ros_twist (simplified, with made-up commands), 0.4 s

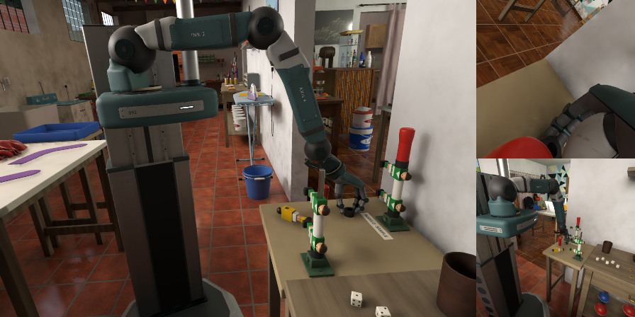R 284 562 20, 14 -3 -99, 21 98 0, 26, tips 15 23 125, 21 64 126, 4 64 126. Base. Camera 856 -29 467, -88 34 -33, 37 93 -4

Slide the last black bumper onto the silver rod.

twist: {linear: {x: -0.002, y: -0.001, z: 0.027}, angular: {x: 0.00, y: 0.00, z: 0.00}}
gripper: {position: 0.009}
thumb: {thumb_x: 0.002, thumb_y: 0.019, thumb_z: -0.006}
index: {index_x: -0.001, index_y: -0.011, index_z: -0.004}
middle: {middle_x: 0.001, middle_y: -0.006, middle_z: -0.001}
cmd_vel: {linear: {x: 0.000, y: 0.000}, angular: {z: 0.000}}
